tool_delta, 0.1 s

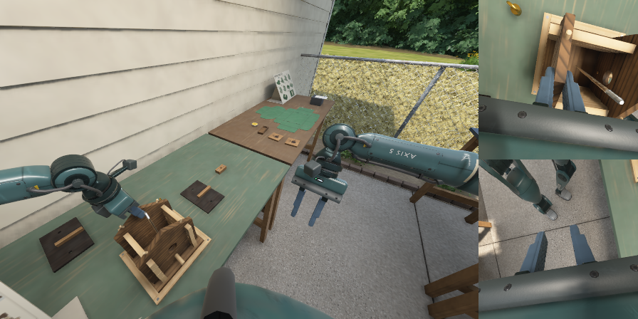R 165 368 233, -29 86 -41, -81 0 59, 34. L -303 423 282, 15 97 21, 81 -1 -58, 13. Base. Head -5 38. Camera 592, 0 62 79, 100 0 0

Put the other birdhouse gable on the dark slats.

R500500500 L500500500500500500487
